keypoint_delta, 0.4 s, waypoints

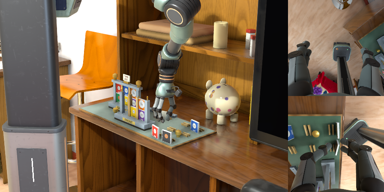R 80 637 1802, -5 100 -7, -72 -9 -69, 22, tips 0 -20 145, 12 19 146, -12 19 146. L -498 457 2286, 0 100 0, 100 0 -7, 126, tips 0 75 145, 12 -74 147, -12 -74 147. Base. Camera 741, 0 29 96, 100 0 0

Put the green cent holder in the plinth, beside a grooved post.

R512525469499500505499501505t500500500i500500500m500500500 L500500500 B500500500
